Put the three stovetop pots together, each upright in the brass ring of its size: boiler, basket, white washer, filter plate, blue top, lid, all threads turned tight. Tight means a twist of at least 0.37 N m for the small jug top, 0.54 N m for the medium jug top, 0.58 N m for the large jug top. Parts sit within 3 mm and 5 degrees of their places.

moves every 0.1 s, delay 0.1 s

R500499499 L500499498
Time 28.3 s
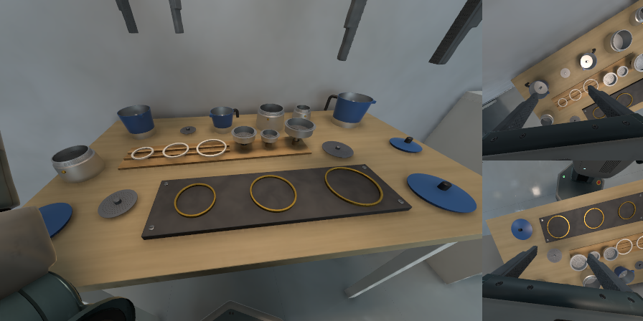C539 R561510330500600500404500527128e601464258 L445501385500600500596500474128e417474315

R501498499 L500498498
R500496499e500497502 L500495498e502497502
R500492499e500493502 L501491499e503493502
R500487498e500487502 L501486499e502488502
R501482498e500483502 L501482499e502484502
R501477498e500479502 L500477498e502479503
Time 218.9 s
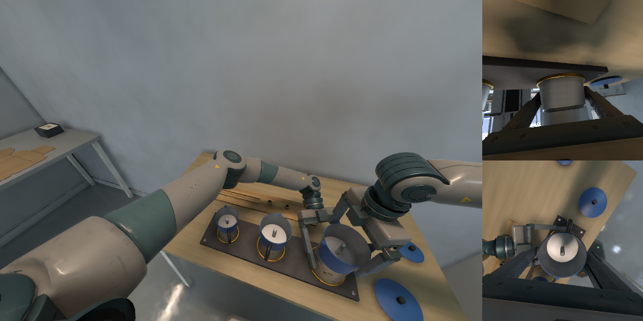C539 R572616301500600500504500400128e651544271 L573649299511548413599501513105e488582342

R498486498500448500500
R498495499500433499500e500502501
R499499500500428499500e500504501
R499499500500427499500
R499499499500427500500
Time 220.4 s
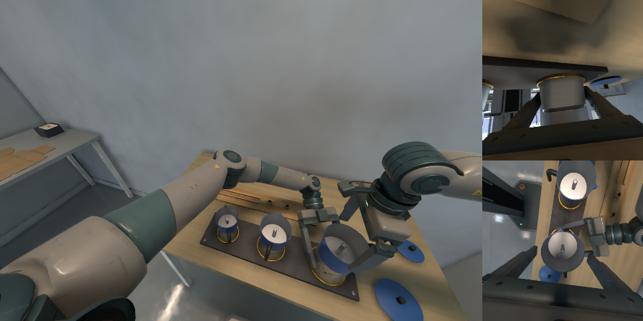C539 R572612301500600500518500598128e651546271 L573649299511548413599501513105e488582343

R499499499500427500500
R499499499500426499500
R498499499500426499500e500506502
R498499500500427499500
R498499500500427500500e500503500
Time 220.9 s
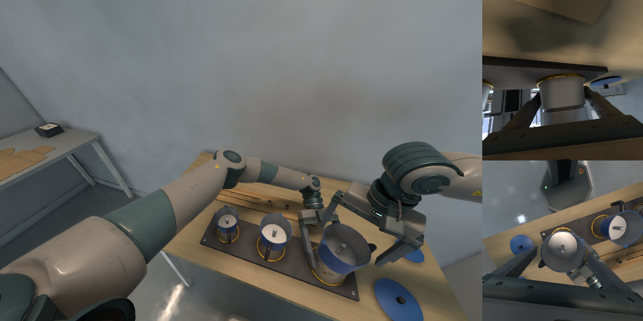C539 R572612301500600500423500564128e651549271 L573649299511548413599501513105e488582343

R499500499500427500500
R499499499500426500500
R499499499500426499500
R498499499500427499500e500505502
R498502499500432499500
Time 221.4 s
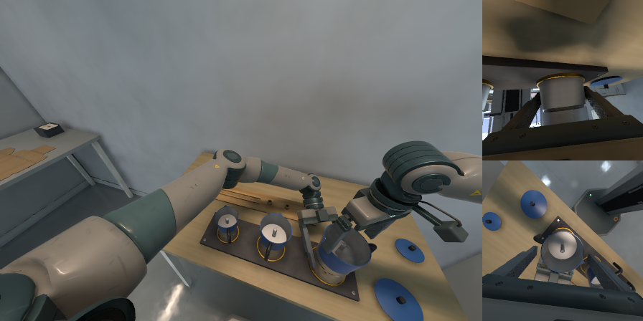C539 R572612301500600500407500464128e651551271 L573649299511548413599501513105e488582343

R498513499500453500500
R499523499500475500500
R499521499
R499512499
R498503500501500500500
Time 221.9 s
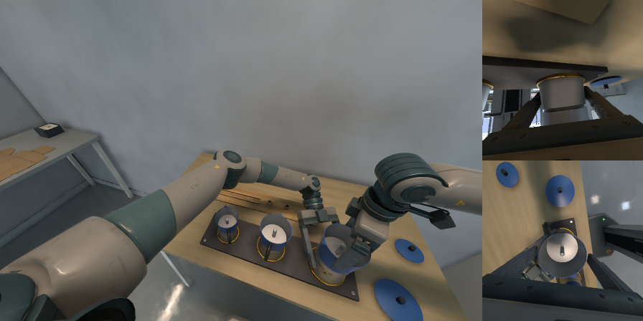C539 R572618301500600499437499422128e651556272 L573649299511548413599501513105e488582342

hold
hold
R499499499500500500460
R499499499500500500460
R499499499500500500460
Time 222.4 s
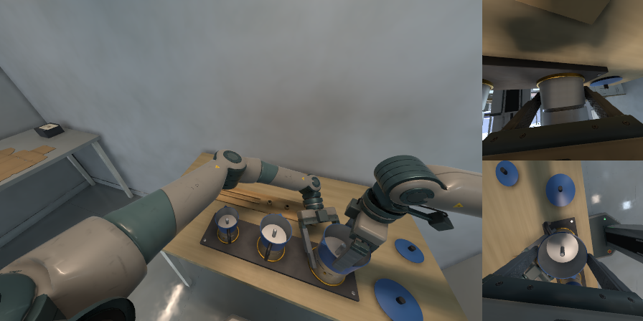C539 R572619301500600500437500422114e651557272 L573649299511548413599500513105e488582342

R498499499500500500490
R498499499500500500490
R498499499500515500490
R499499499500538500500e502498498
R499500499500559500500
R499500499500570500500
R498500499500573500500e500498500
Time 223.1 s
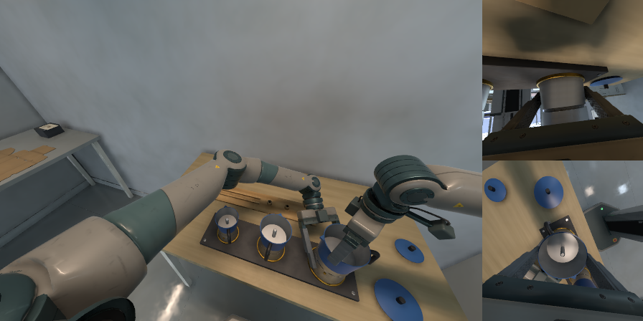C539 R572619301500600500415500447114e651556271 L573649299511548413599501513105e488582342

R498500499500574500500
R498500499500574500500
R498500499500574501500
R498500499500574501500e502499498
R498500499500574501500
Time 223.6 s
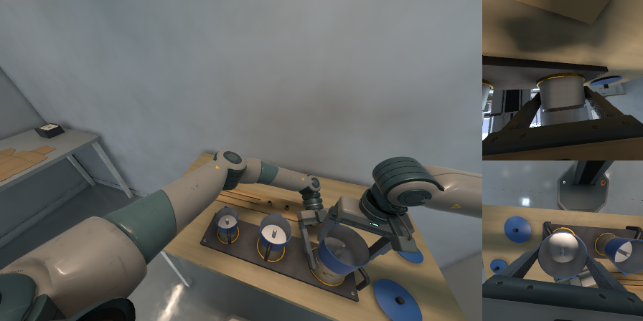C539 R572620301500600500412500548114e651557272 L573650299511548413599500513105e488583342

R498500499500574501500
R498500499500574500500
R498500499500574500500e501500499
R498500499501574500500
R498500499501574500500
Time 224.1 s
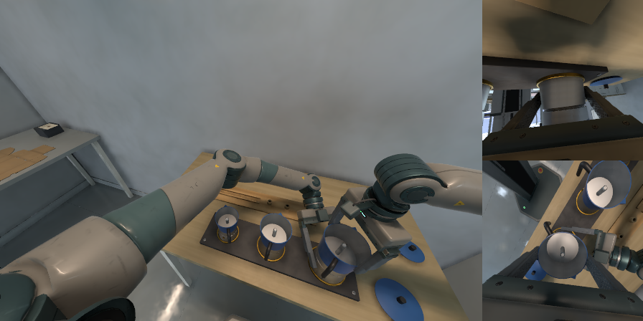C539 R572618301500600500501500600114e651555272 L573648299511548413599500513105e488582343

R498500499501574500500e502499499
R498500499500574500500
R498500499500574500500
R498500499500574500500e501500500
R498500499501574500500
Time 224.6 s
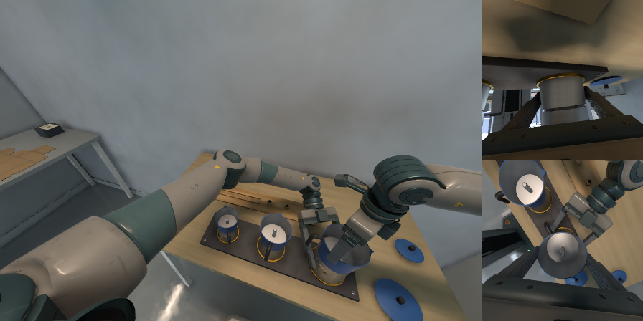C539 R572619301500600500588500547114e651555272 L573649299511548413599500513105e488582343

R498500499500564500500
R498500499500548500500
R498499499500533500500
R498499499500525500500e501499500
R498499499500523500500
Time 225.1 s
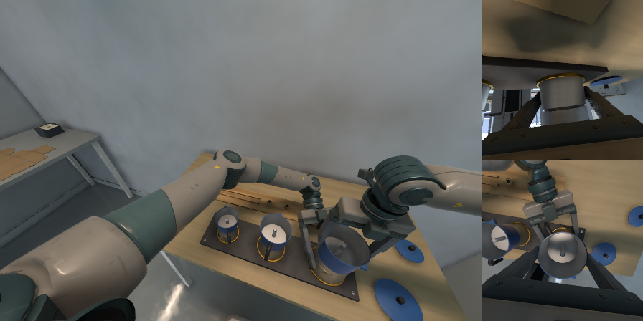C539 R572619301500600500594500466114e651555272 L573649299511548413599500513105e488582343

R498499499500523500500
R499499499500523500500
R499499499500523500500
R499499499500519500500
hold
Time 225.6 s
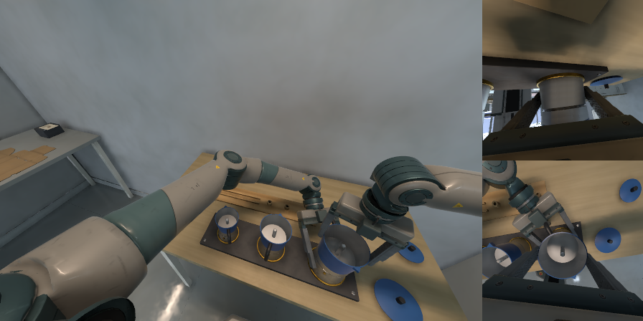C539 R572619301500600500578500438114e651555271 L573649299511548413599500512105e488583342

hold
hold
R499499500500503500500
hold
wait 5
R499499499500506500500
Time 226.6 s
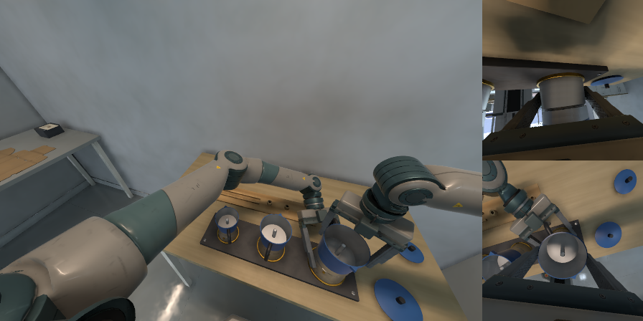C539 R572619301500600500572500431114e651555271 L573649299510548413599500511104e489583342

R499499499500509500500
hold
hold
hold
hold
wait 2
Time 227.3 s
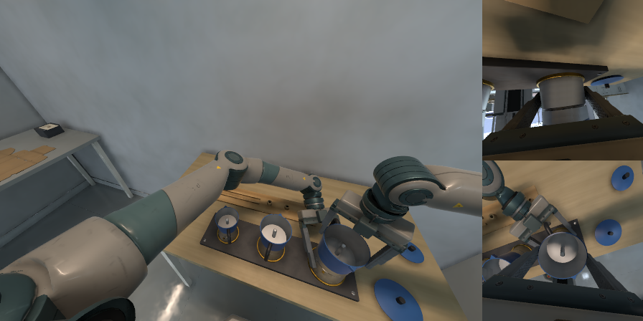C539 R572619301500600500569500427114e651555271 L573649299510548413599500511104e489583342

hold
R499499499500503500514 L499499500500497500524
R499498499 L499499501
L499498501
R498496499 L498497502
R498491499e501492499 L497493509
R499483500 L496488519
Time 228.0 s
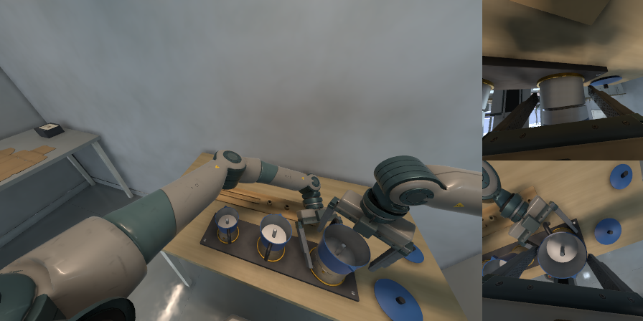C539 R572619301500600500567500426128e651555271 L573649300511548413599500513128e488583343

R502471500500498500500 L494480534
R507462501500494500500 L493473544
R520464503500484500500 L493469542
R534474504500474500500 L495466532
R546488506500466500500 L497457517
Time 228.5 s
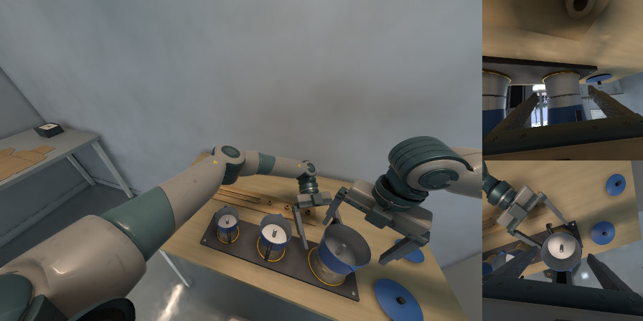C539 R575608302500600500571500430128e652547268 L571641313512548413599500514128e488578344

R552498506500462499500 L498445507e498466509
R554506507500460499500e517511458 L498436501
R554510508501459499500 L495432500
R554514508501459499500 L484437502502499502500
R554517508501459499500 L471446504505498505500
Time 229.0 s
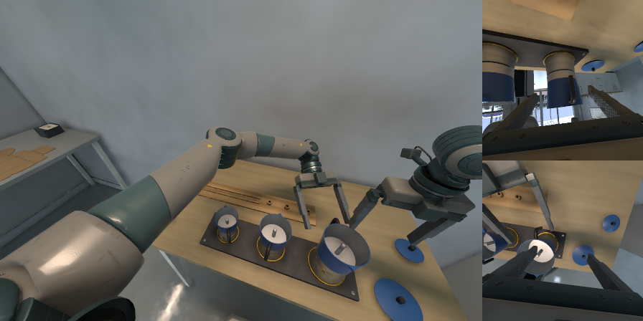C539 R596607305499600500597501476128e660550251 L570619318512549413599500514128e484564348

R555520508500459499500 L454462507508496509500
R555522508500459499500 L441475509509494511500
R554524508500459499500 L433489511510492513500e438458511
R554526508501459499500e504508477 L429497512511491513500e437459507
R554529508501459499500 L429503513512491513500e441463503
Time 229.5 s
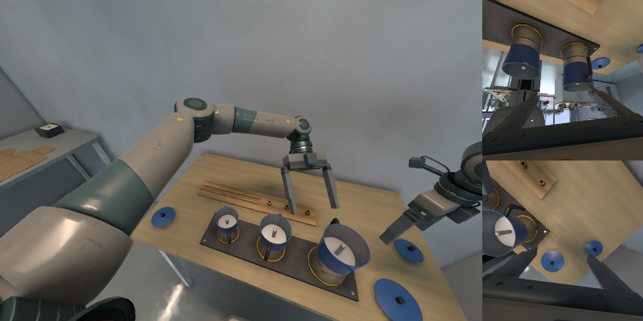C539 R619616308499600499594501534128e664556237 L553604321511559420597510521128e464545354

R555532508501460499500 L429506513512491513500e440466499
R554537508501460499500 L429510513512491512500e443470496
R552540508501462499500 L429512513512490512500e444472493
R547544507501465499500 L429514513512490512500e445473490
R540546507501469499500 L429514513512490511500e447476488
